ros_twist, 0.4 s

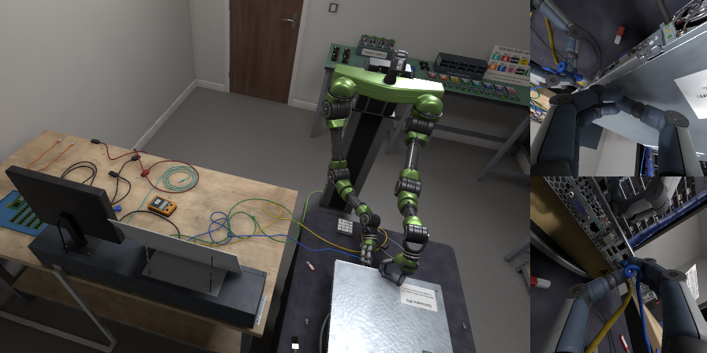R 796 53 901, 98 -14 11, -16 -42 89, 4, tips 0 5 136, 12 21 147, -12 32 147. L 856 112 940, 19 -44 -88, 74 66 -17, 0, tips 0 5 128, 12 -3 127, -12 -4 130. Base. Camera 1596 -320 2107, -70 -11 -70, -24 97 8

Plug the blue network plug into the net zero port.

right_twist: {linear: {x: 0.004, y: -0.004, z: -0.006}, angular: {x: 0.13, y: -0.20, z: 0.27}}
right_gripper: {position: 0.000}
right_thumb: {thumb_x: 0.000, thumb_y: 0.000, thumb_z: 0.000}
right_index: {index_x: 0.000, index_y: 0.000, index_z: 0.000}
right_middle: {middle_x: 0.000, middle_y: 0.000, middle_z: 0.000}
left_twist: {linear: {x: 0.000, y: 0.000, z: 0.000}, angular: {x: 0.00, y: 0.00, z: 0.00}}
left_gripper: {position: 0.000}
left_thumb: {thumb_x: 0.000, thumb_y: 0.000, thumb_z: 0.000}
left_index: {index_x: 0.000, index_y: 0.000, index_z: 0.000}
left_middle: {middle_x: 0.000, middle_y: 0.000, middle_z: 0.000}
cmd_vel: {linear: {x: 0.000, y: 0.000}, angular: {z: 0.000}}
